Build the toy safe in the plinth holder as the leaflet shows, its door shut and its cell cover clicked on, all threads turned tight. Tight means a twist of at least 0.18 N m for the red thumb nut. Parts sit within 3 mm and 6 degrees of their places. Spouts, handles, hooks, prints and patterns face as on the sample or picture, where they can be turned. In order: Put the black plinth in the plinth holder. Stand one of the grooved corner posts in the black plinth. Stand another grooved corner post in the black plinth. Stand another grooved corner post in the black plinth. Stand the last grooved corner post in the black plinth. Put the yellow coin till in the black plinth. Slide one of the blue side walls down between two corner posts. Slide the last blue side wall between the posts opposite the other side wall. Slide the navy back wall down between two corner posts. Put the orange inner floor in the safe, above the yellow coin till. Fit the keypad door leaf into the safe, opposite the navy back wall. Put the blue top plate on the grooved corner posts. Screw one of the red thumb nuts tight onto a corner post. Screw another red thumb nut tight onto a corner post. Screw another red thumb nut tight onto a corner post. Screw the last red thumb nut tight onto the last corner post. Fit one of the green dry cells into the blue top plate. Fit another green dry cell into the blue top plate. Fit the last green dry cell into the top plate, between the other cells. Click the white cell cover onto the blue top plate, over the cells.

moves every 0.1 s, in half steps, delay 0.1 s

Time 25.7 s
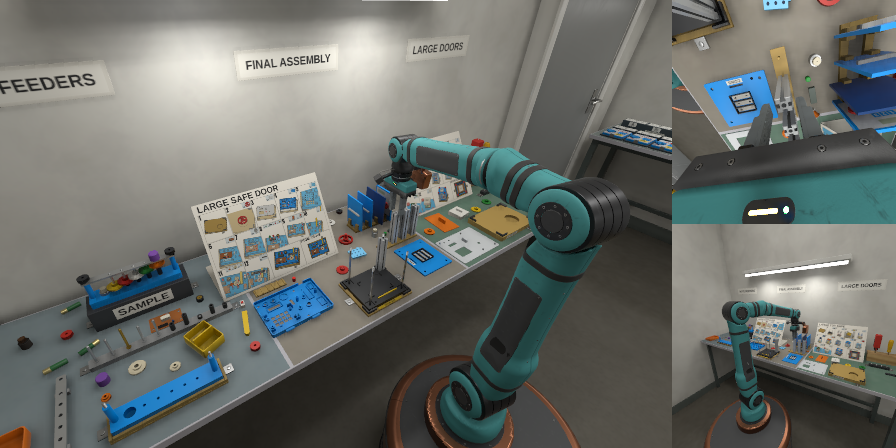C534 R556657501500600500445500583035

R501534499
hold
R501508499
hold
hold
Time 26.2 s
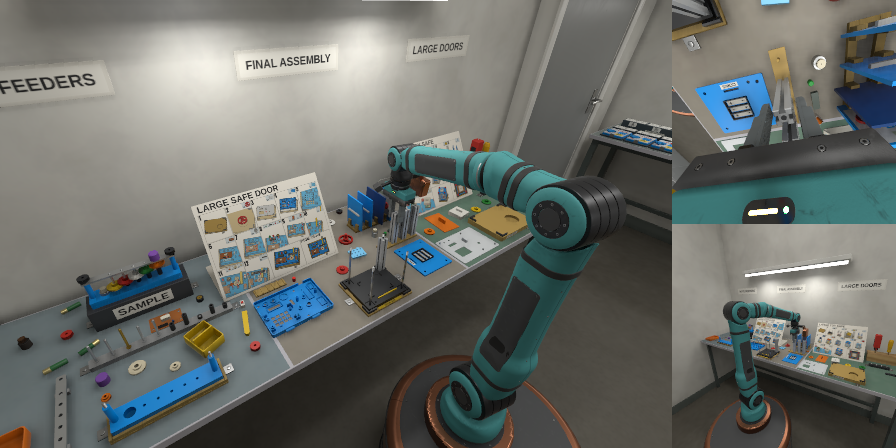C534 R556664501500600500444500583035

R500498497500500500466
hold
hold
hold
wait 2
R500480497
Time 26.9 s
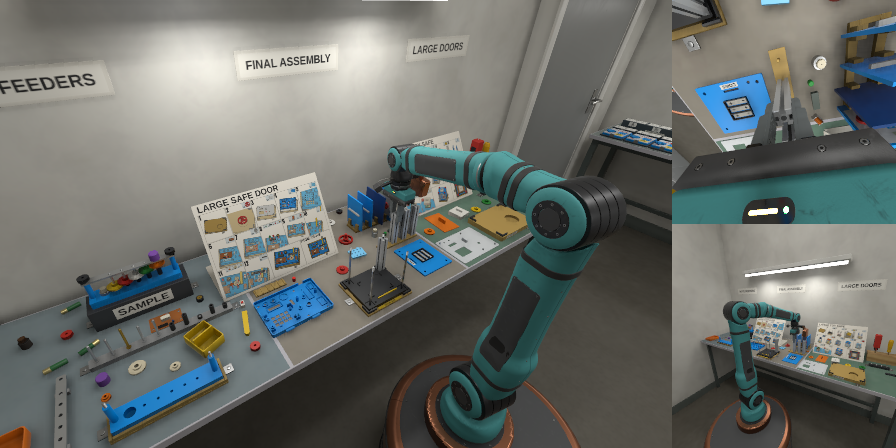C534 R556664501500600500444500583022

R500460497
R500440497
R500426497
R501404493
R500384486
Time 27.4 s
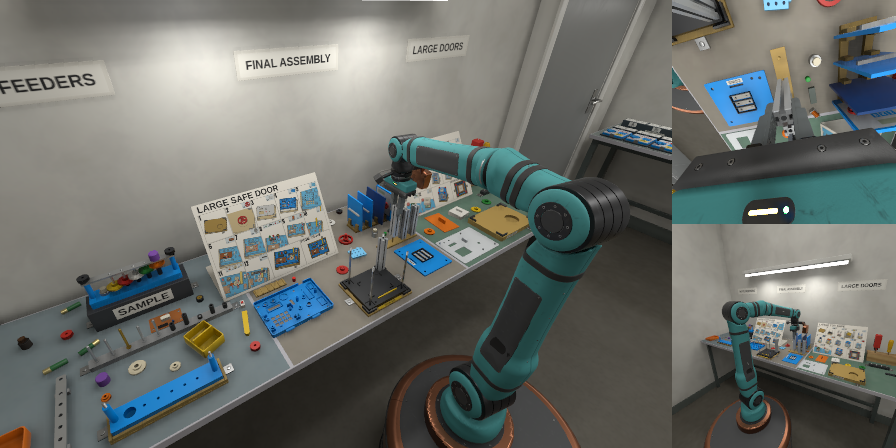C534 R556652501500600500444500583022

R500370472
R499368456
R498378435
R496390417
R495412395500500500500
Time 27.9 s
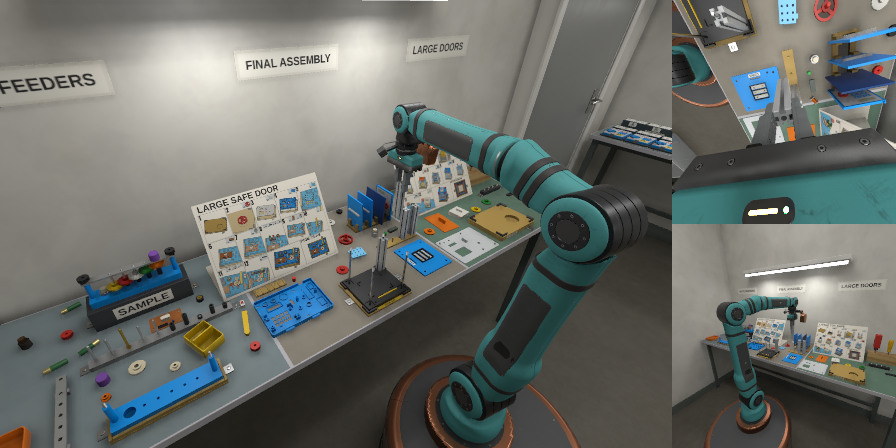C534 R556628493500600500444500583022

R497434380
R496460367
R496480361
R494494360
R494500360
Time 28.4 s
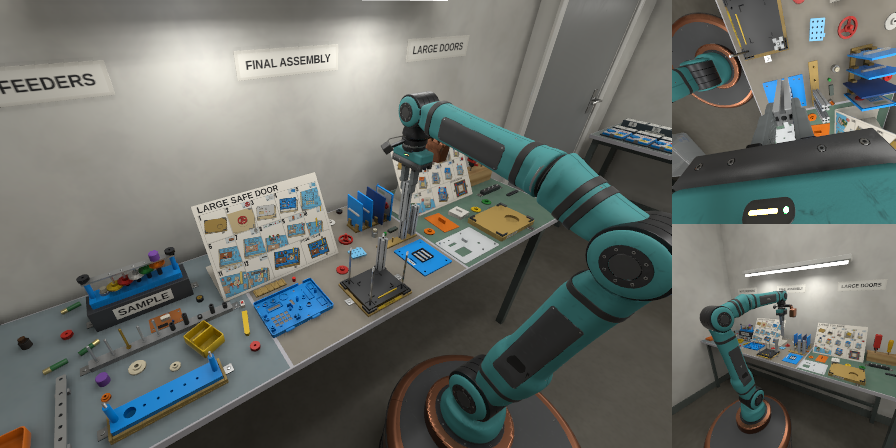C534 R555617464500600501445500583022

R494508363
R495514373
R497526402
R498532438
R499528470
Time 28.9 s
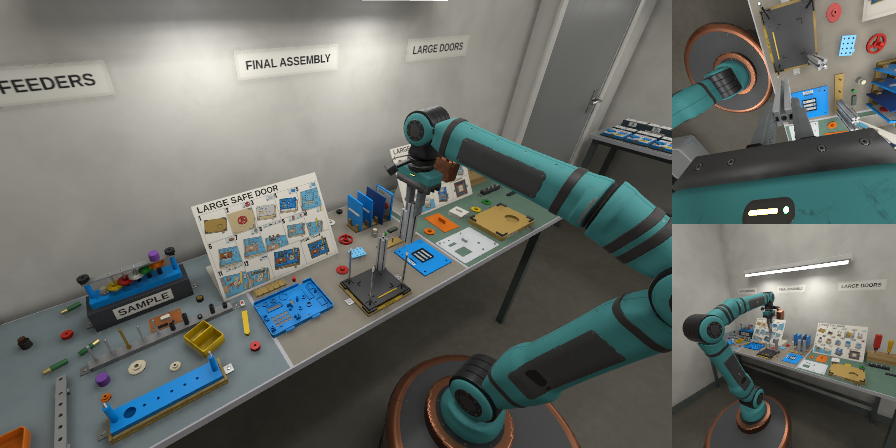C534 R554621440500600500445500583022

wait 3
R501498499
hold
R501502499
R501508499
R500510500
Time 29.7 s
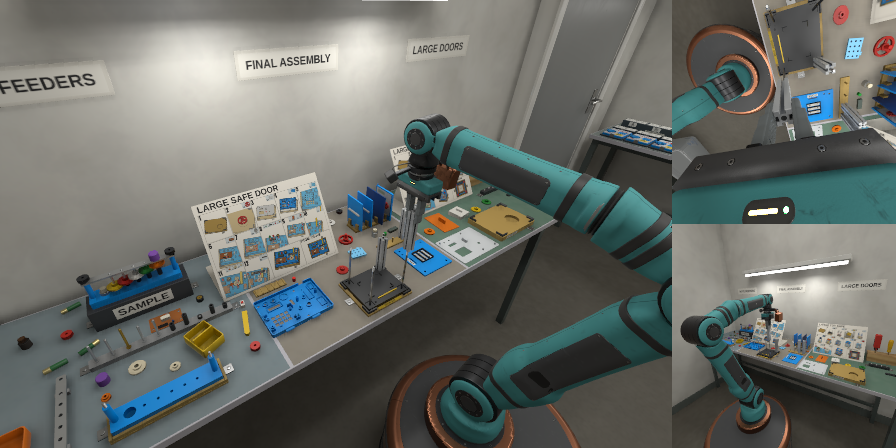C534 R554623439500600500445500583022

R500510500
R500510500
R501510499
hold
R501502499
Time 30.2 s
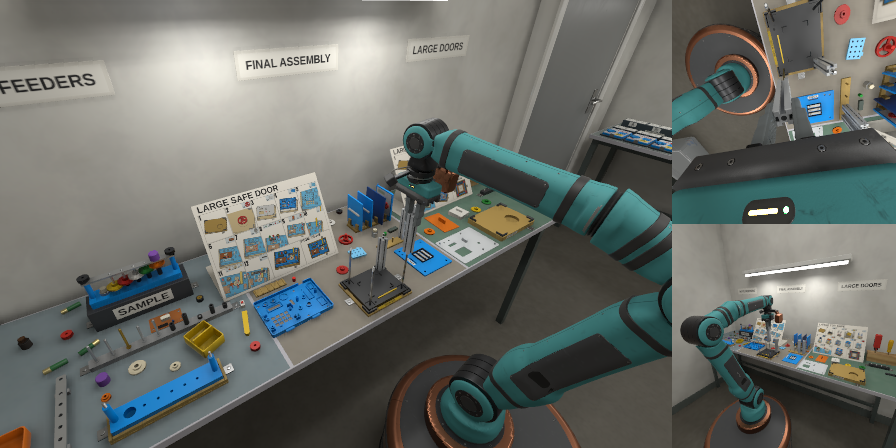C534 R554626439500600500445500583022

hold
hold
R501516499
R501536499
R501556499
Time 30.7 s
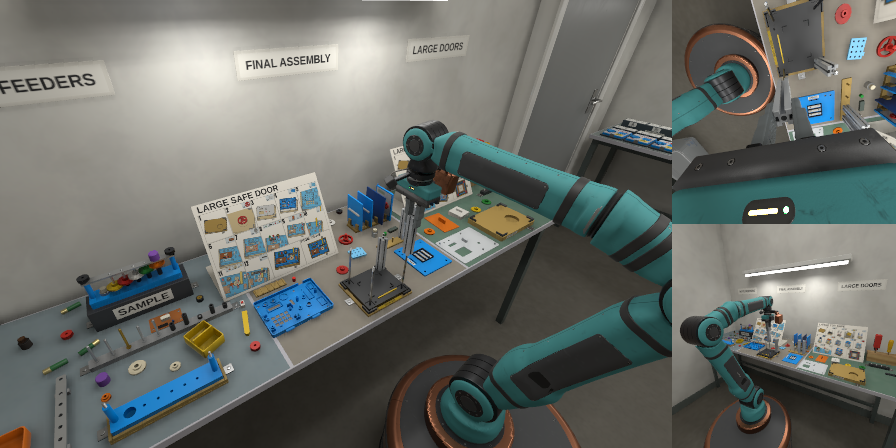C534 R554628439500600500445500583022

R501566499
R500572500
R500574500
R501576499
R501574499
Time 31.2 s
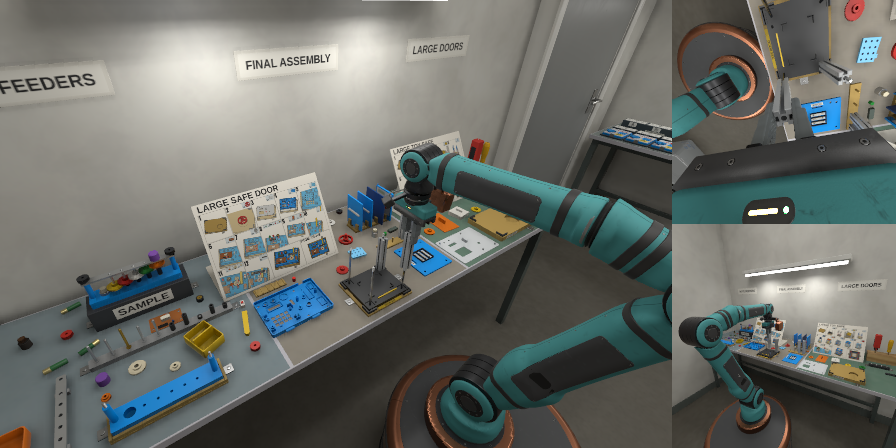C534 R554642439500600500445500583022

R501574499
R501570499
R500556500
R501540499
R501526499
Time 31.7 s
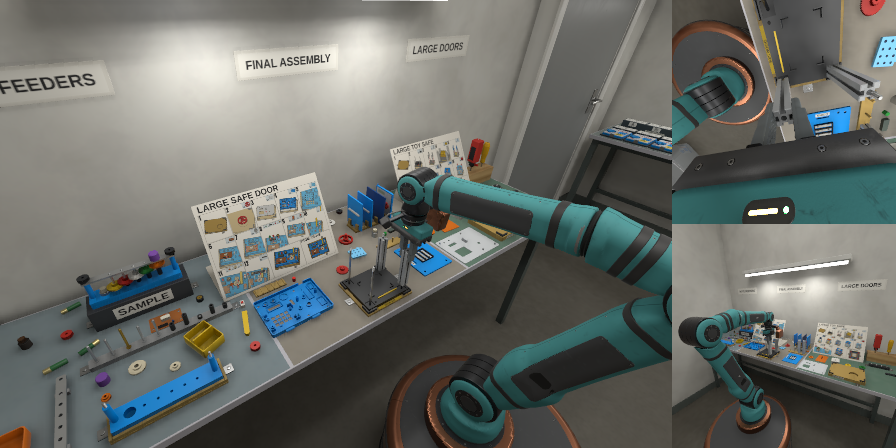C534 R554657439500600500445500583022

R501520499
R500516500
R500514500
hold
hold
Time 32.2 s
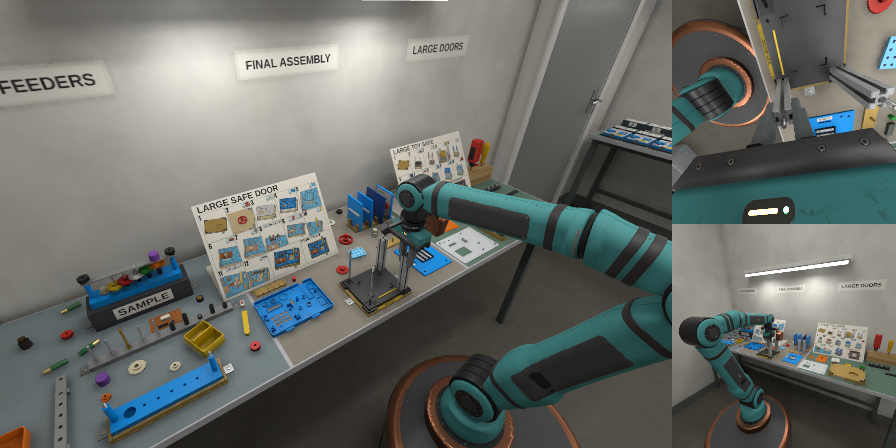C534 R554662439500600500445500583022

R501500499
hold
hold
R501500499500500500513
hold
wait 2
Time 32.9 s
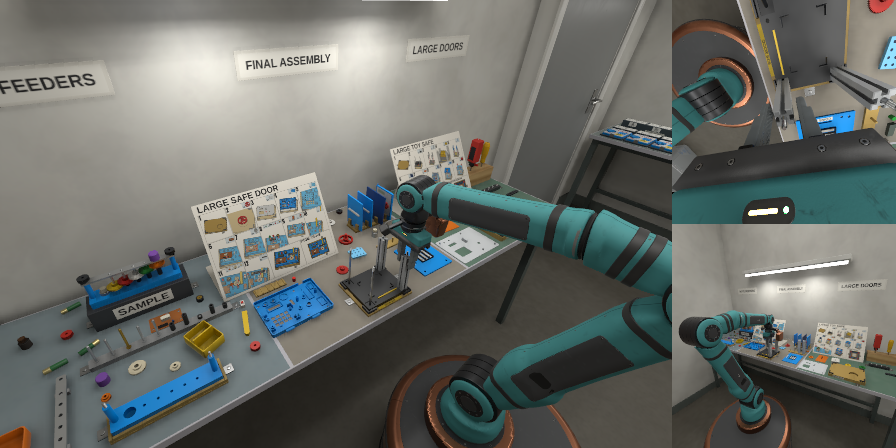C534 R554662439500600500445500583035

hold
hold
hold
R500478500
R500458500
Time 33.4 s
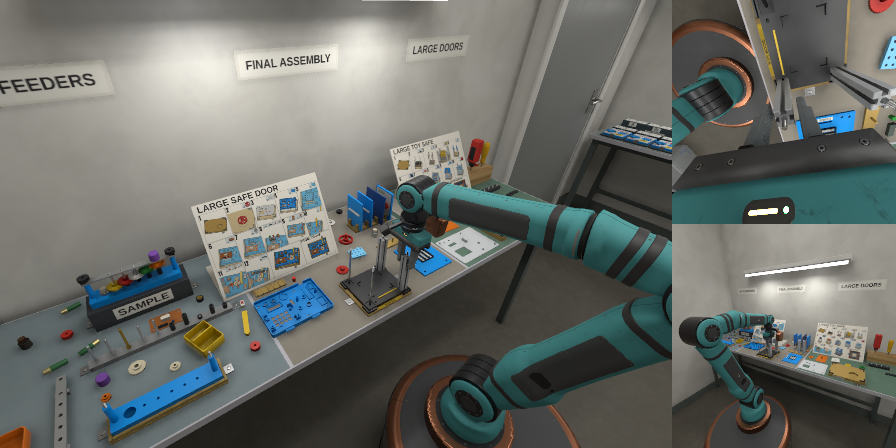C534 R554662439500600500445500583035

R500434500
R503424503
R508428531
R514440565
R520462601
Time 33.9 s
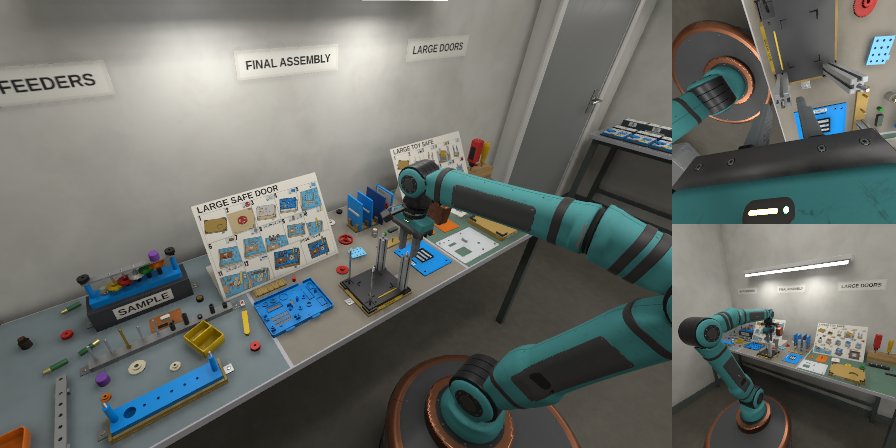C534 R554650440500600500445500583035

R523480623
R529492635
R528498640
R530500642
R530500642
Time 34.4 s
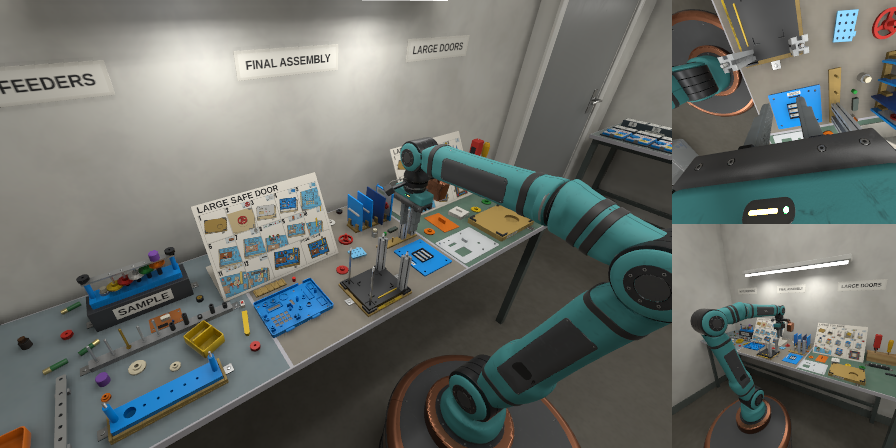C534 R559645468500600499445500583035

R530504639
R530506639
R529514635
R526522626
R519534591
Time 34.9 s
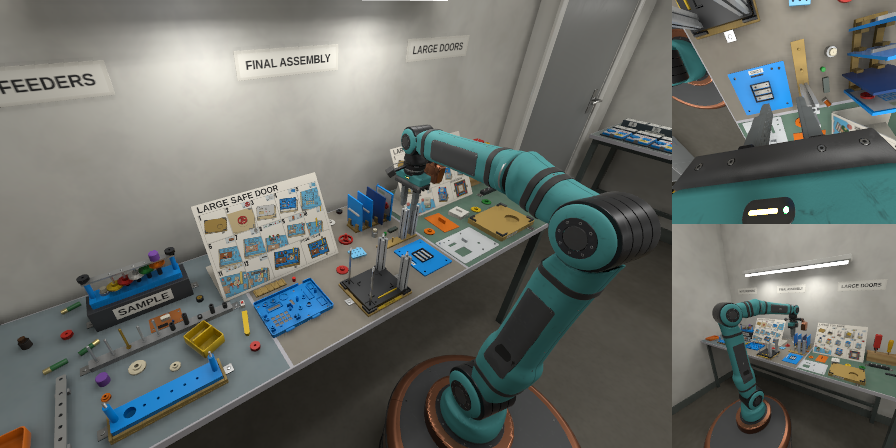C534 R564647498500600499445500583035

R511542554
R504532521
hold
hold
hold
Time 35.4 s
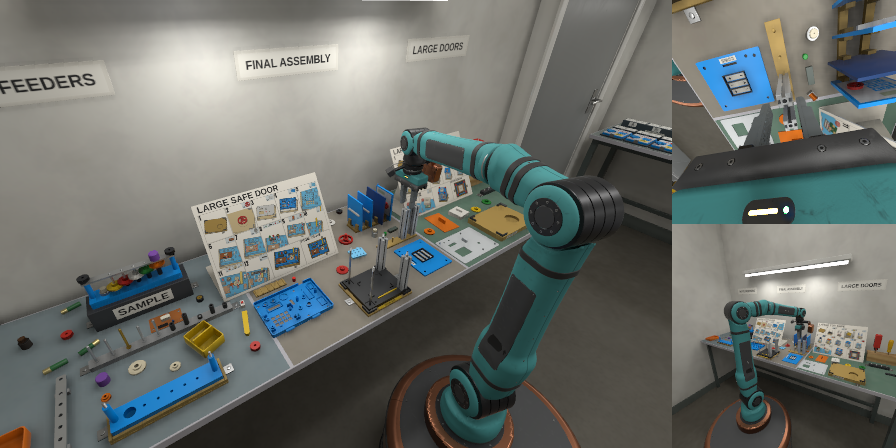C534 R566653507500600500444500583035

R501498499
hold
R500506497
R499518499
R499534499
R499544499
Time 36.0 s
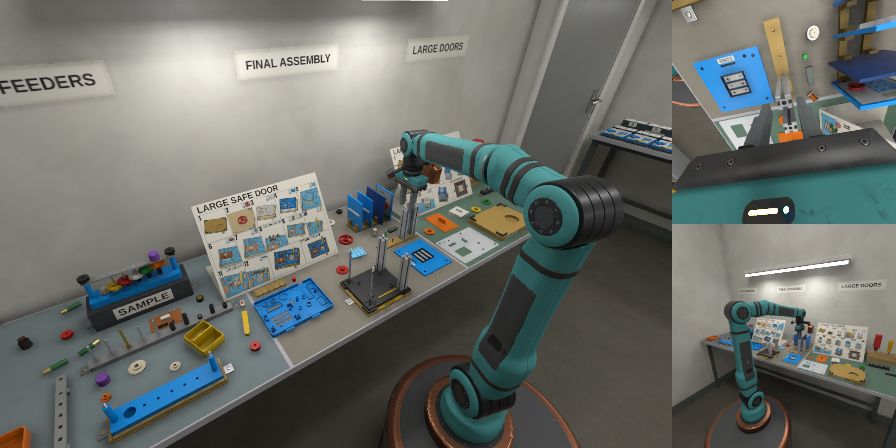C534 R566656508500600500445500583035

R500546497
R500538497
R500526497
hold
hold
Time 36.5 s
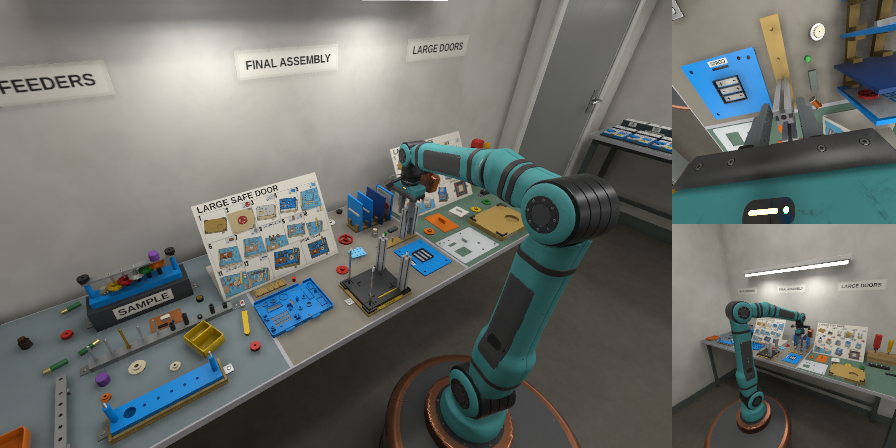C534 R566664508500600500445500583035

hold
R500498497500500500466
hold
hold
hold
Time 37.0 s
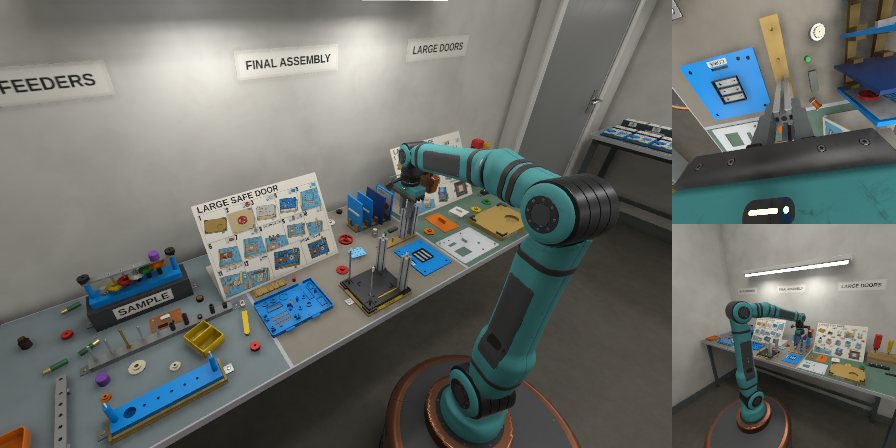C534 R566664508500600500445500583022

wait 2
R500480497
R500462497
R500442497
R500428497
R499410493
R493392487
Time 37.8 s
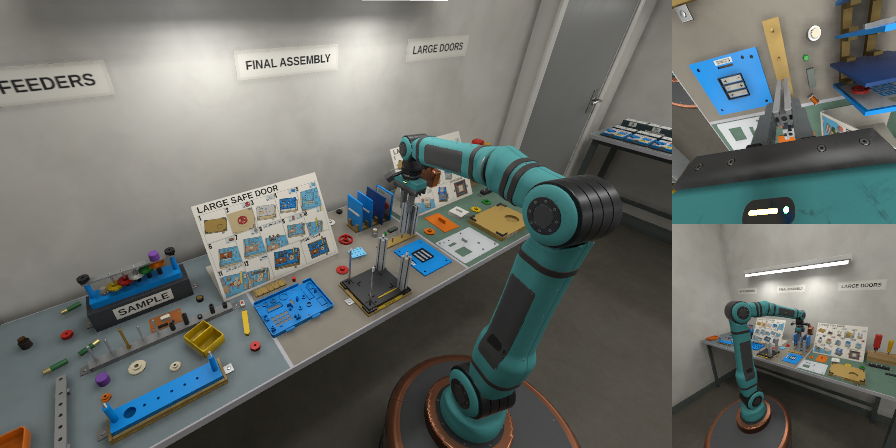C534 R566656508500600500445500583022

R482380476
R472376463
R458384449
R448396436
R437414422
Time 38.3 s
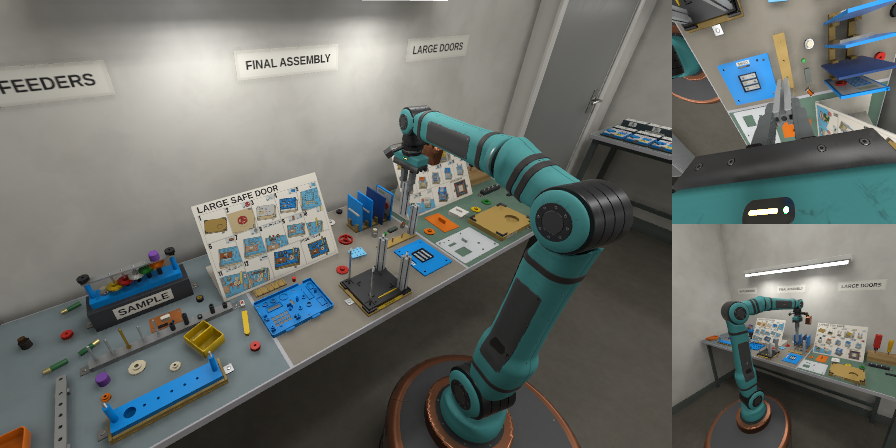C534 R561632502500600500445500583022

R427430412
R422448403
R417466399
R415482396
R413490395
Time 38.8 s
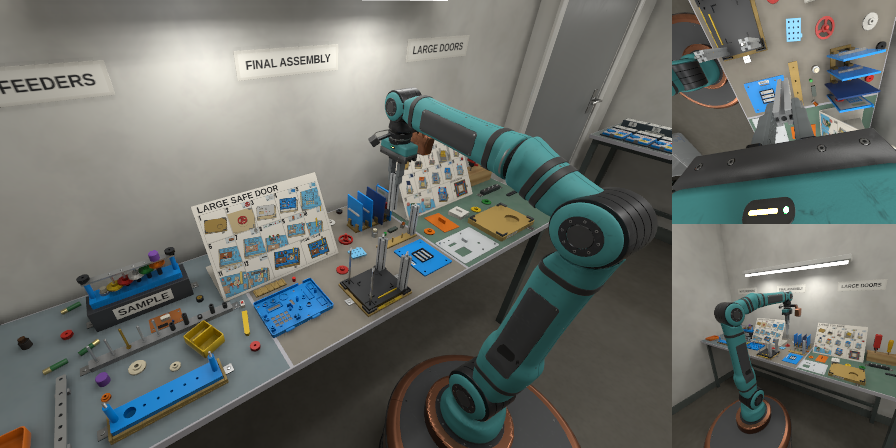C534 R546618484500600500445500583022

R413496395
R413500395
R413504395
R413506395
R415510399
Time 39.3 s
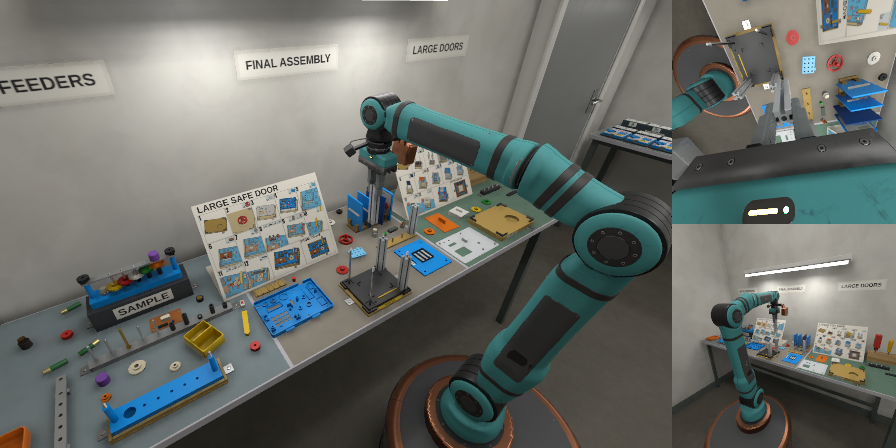C534 R528617462501600501445500583022

R422514406
R441524429
R464530454
R483526477
hold
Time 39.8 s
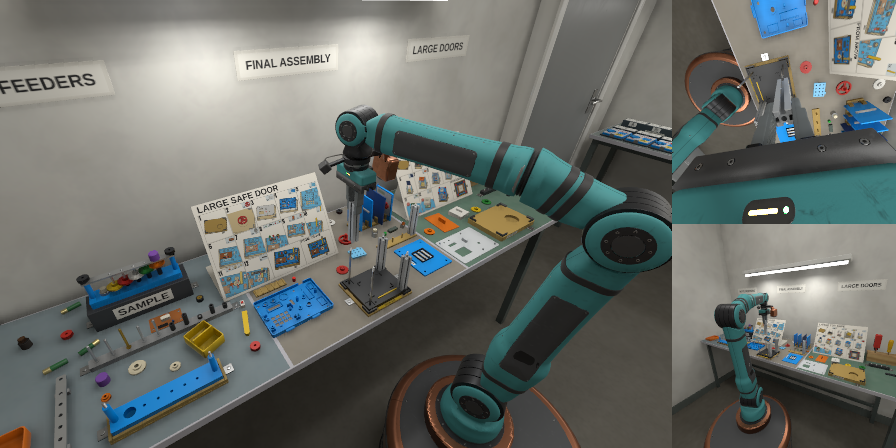C534 R513622444500600500445500583022

hold
hold
hold
R501504501
R501510501
R500512500
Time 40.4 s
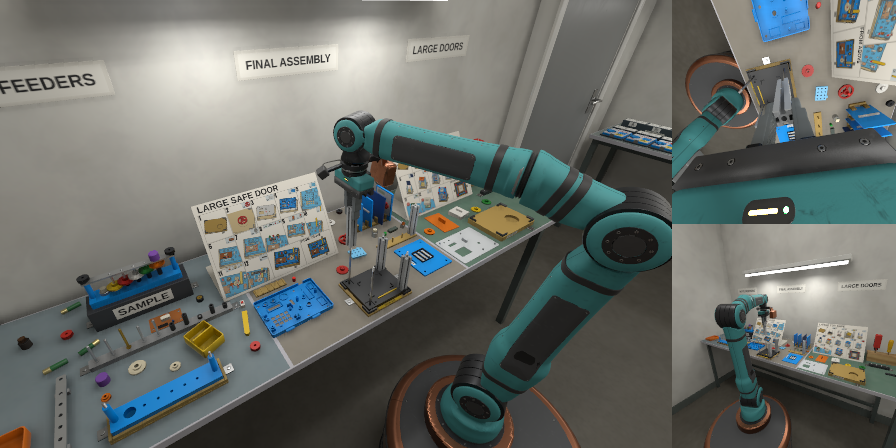C534 R513624443500600500445500583022

R501510499
R501508499
R501508499
hold
hold
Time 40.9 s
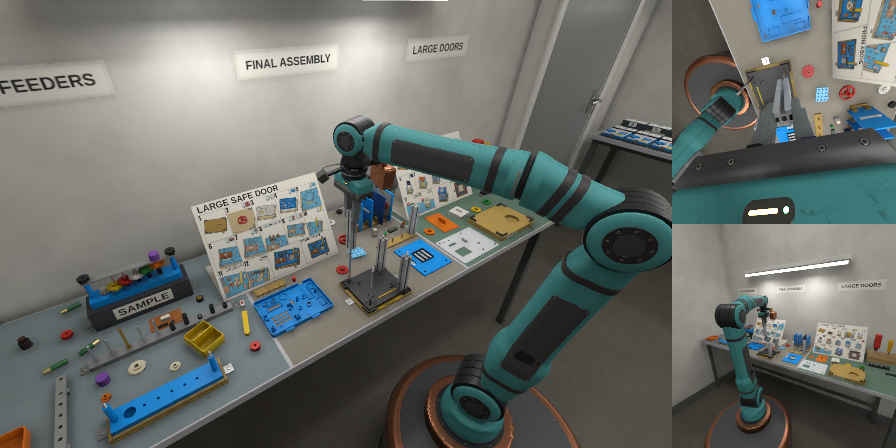C534 R513626443500600500445500583022

hold
hold
R501514499
R501534499
R503554500
R503572500
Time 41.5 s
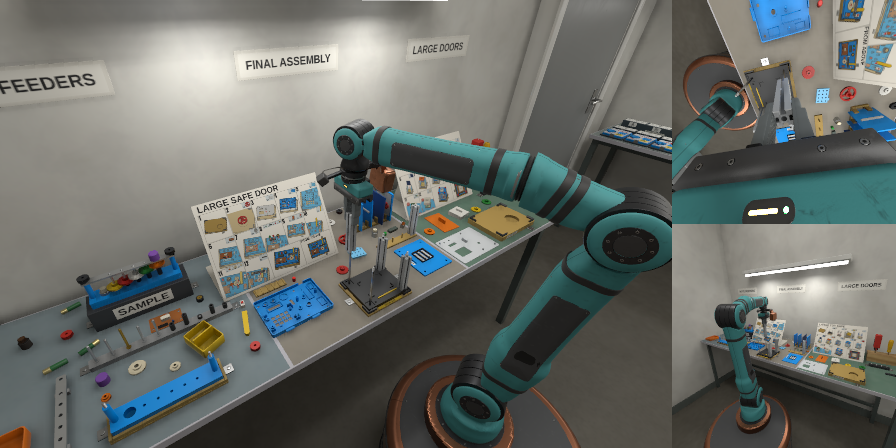C534 R513628443500600500445500583022

R501596501
R500598500
R503574497
R503570497
R501572499
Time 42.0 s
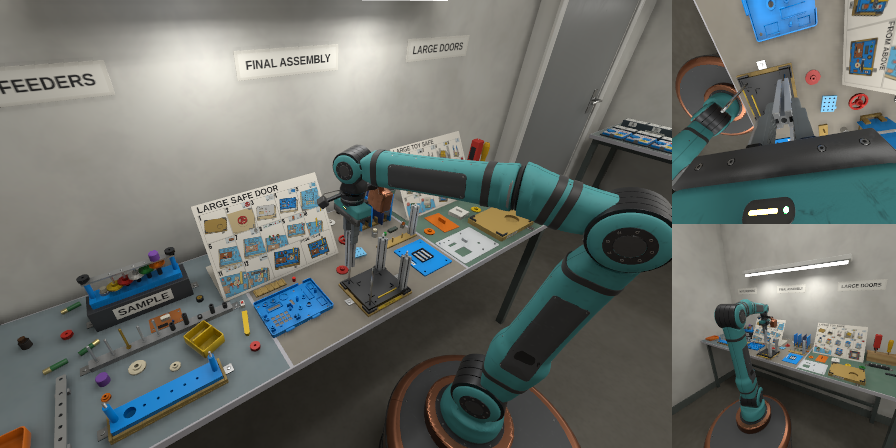C534 R513647444500600500445500583022

R501570499
R501556499
R501540499
R501526499
R501518499
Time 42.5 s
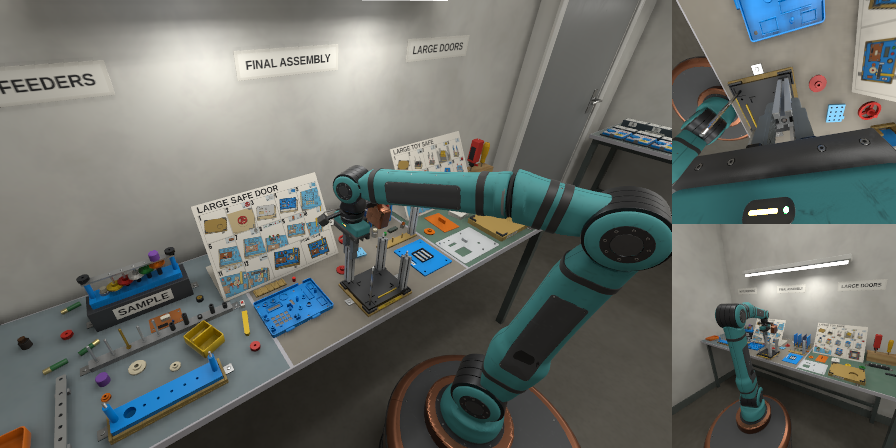C534 R513659444500600500445500583022

R501514499
R501514499
hold
hold
hold
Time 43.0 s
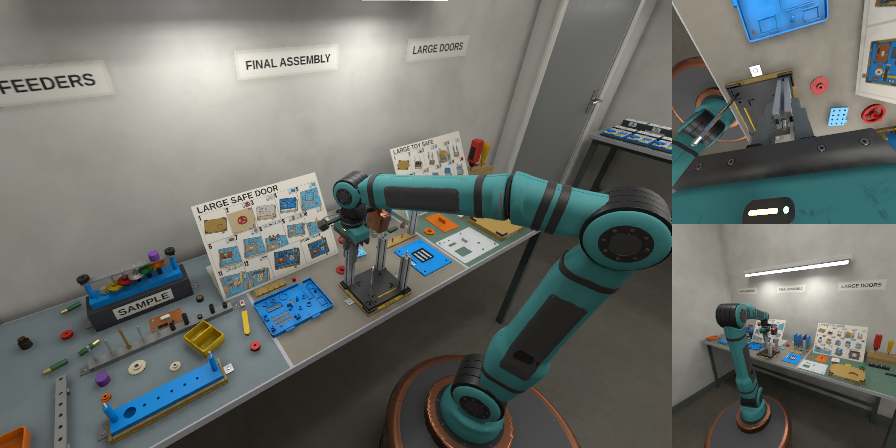C534 R513662443500600500445500583022

R501498499500500500513
hold
hold
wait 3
R500480500
R501460499
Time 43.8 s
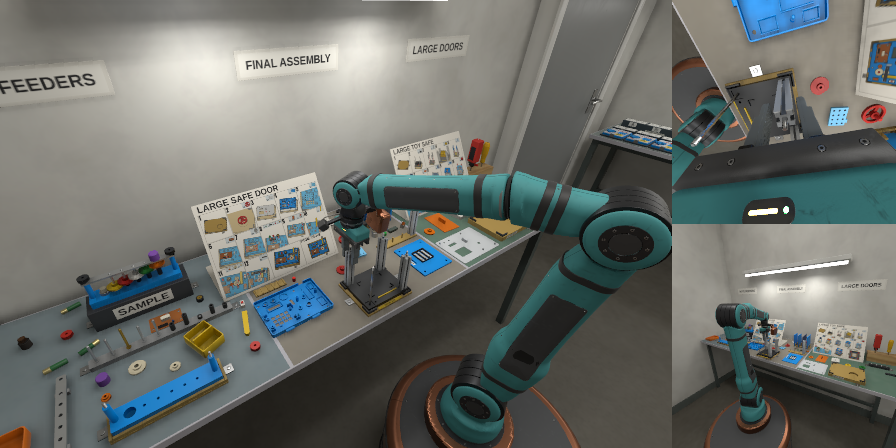C534 R513662443500600500445500583035

R501438499
R504428501
R515424516
R532430533
R555444556
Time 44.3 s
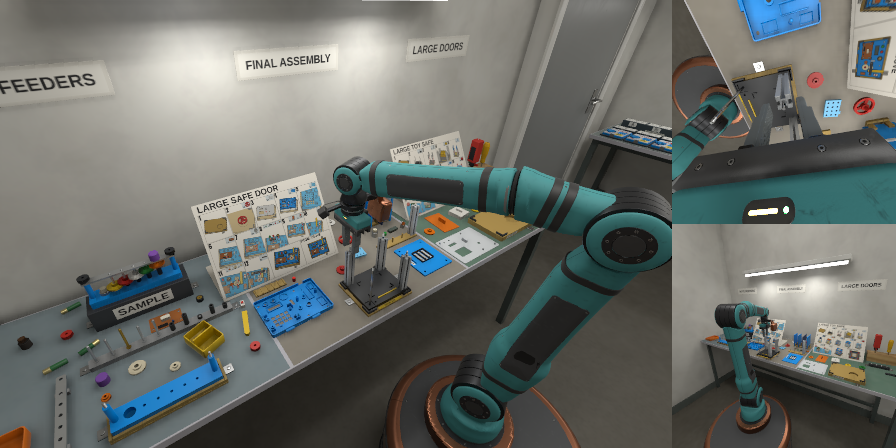C534 R514649445500600500445500583035

R574460576
R587474588
R591482596
R592488597
R594492598
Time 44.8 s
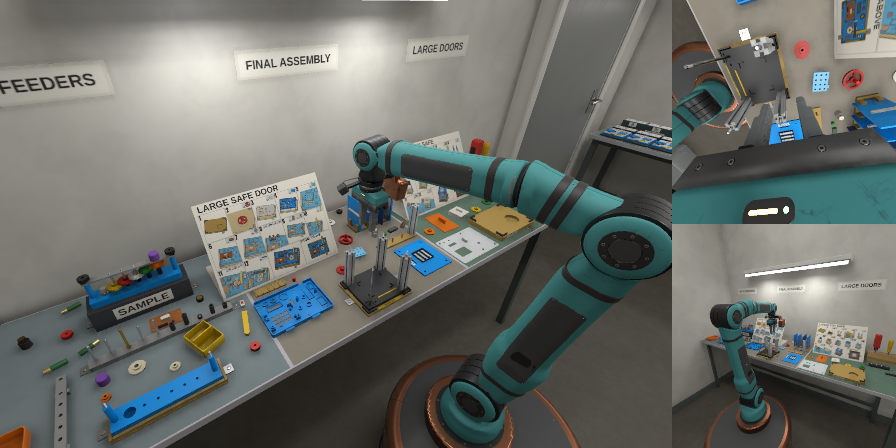C534 R527642460500600499445500583035

R594496598
R594498598
R594500598
R594502598
R594504598
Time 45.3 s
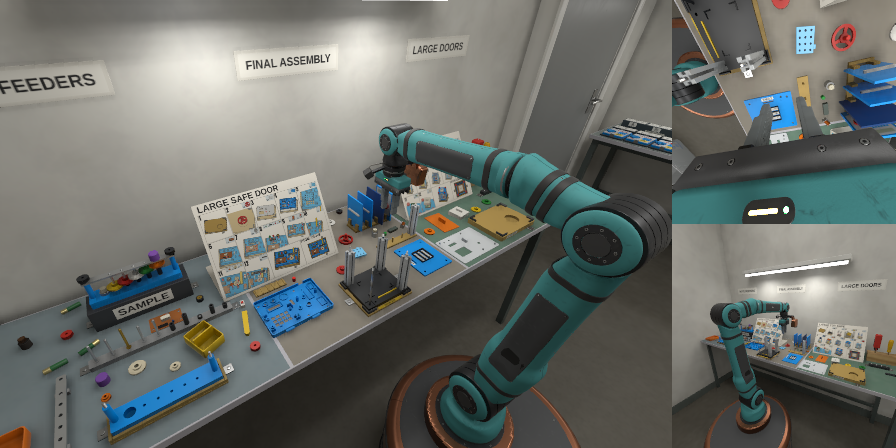C534 R546641481499600499445500583035

R592508597
R592512597
R591518596
R587530591501502499500
R577540581
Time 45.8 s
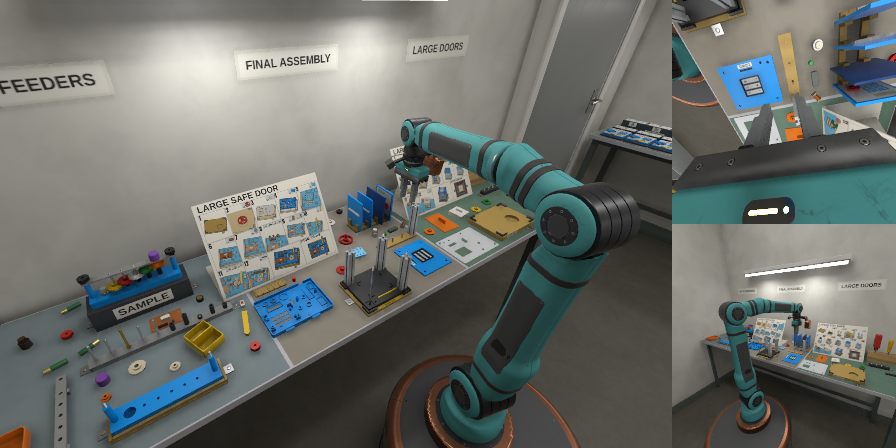C534 R567644504499600499445500583035

R555548556
R529550530
R511534509
hold
R501504499
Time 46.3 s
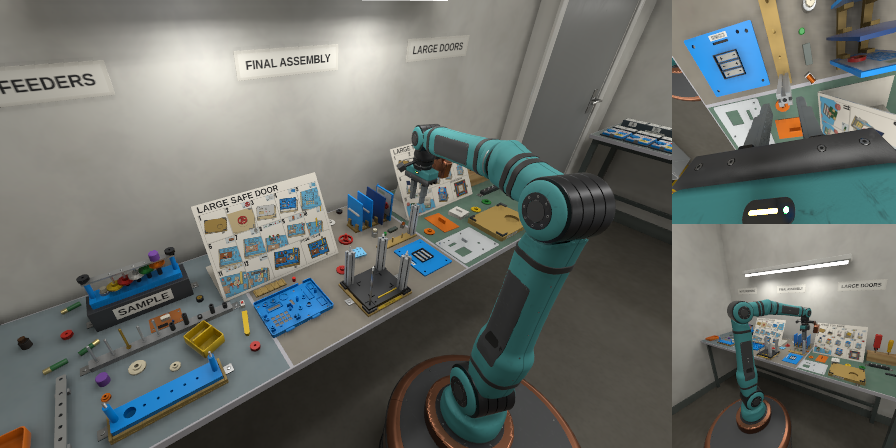C534 R576653514500600499445500584035

hold
hold
hold
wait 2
R497498497
hold
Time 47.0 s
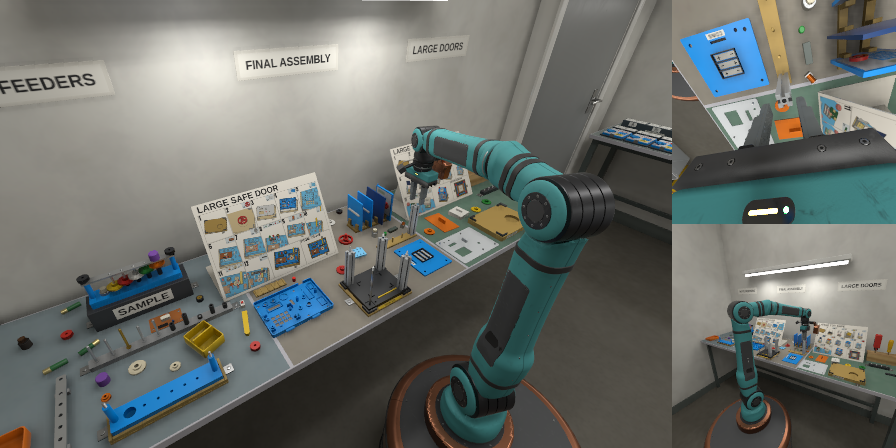C534 R576653514500600500445500584035

hold
R500496497
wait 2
R500512497
R499526499
R499542499
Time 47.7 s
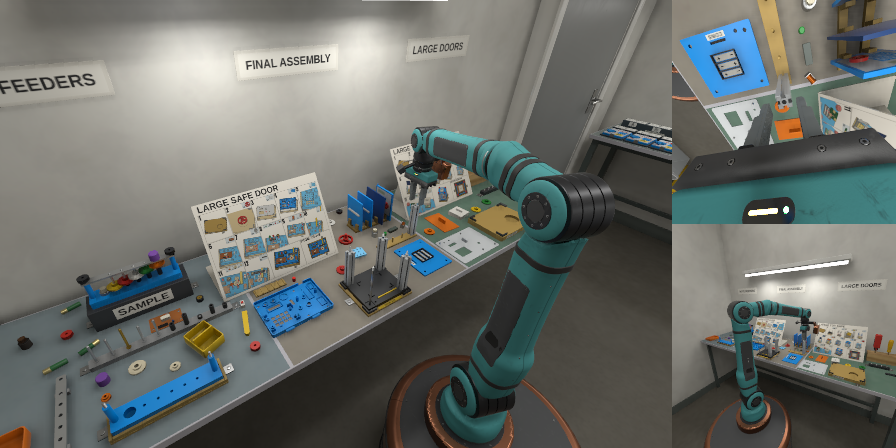C534 R576654514500600500445500584035

R499546499
R500542497
R500532497
R500518497
R500506497
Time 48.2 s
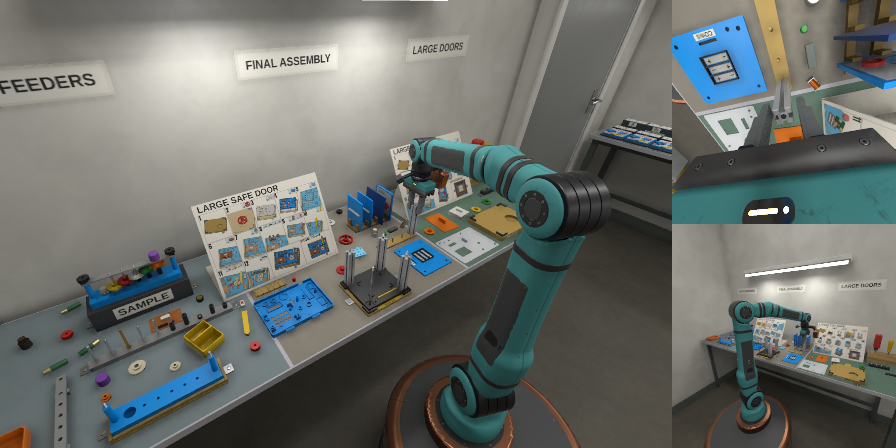C534 R576663514500600500445500584035

hold
hold
R500498497500498500466
hold
hold
hold
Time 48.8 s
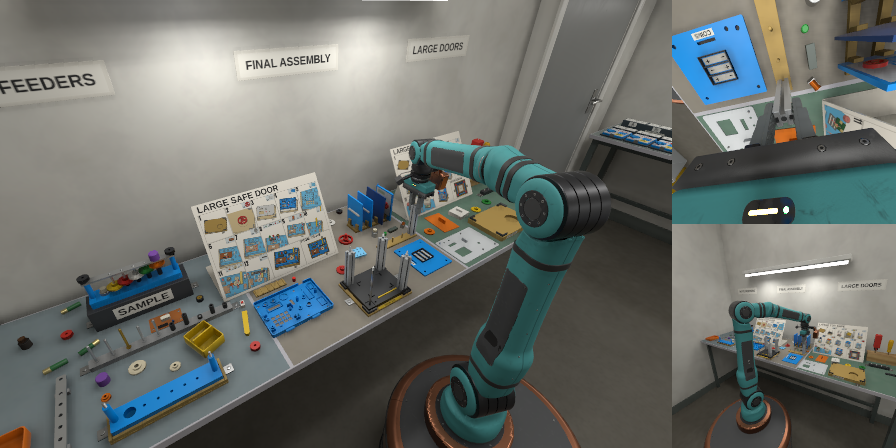C534 R576664514500600500445500583022

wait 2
R500478497
R500460497
R500438497
R500424494
R496402487
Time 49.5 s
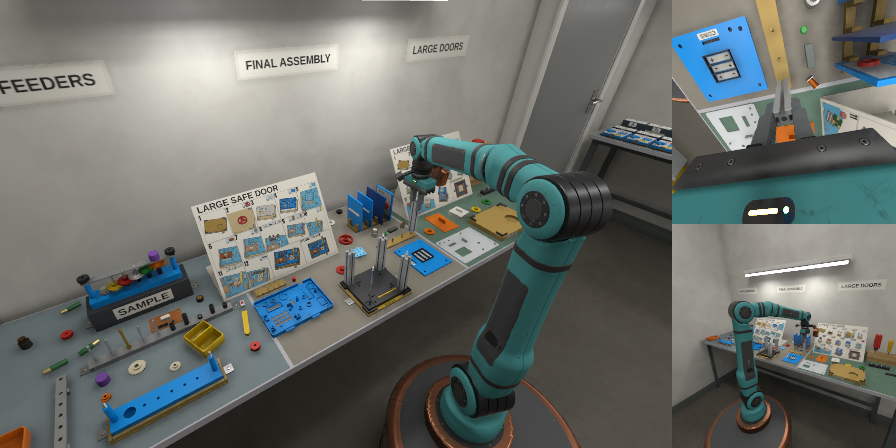C534 R576657514500600500444500583022

R490382479
R481374460
R472376443
R461388423
R453404409
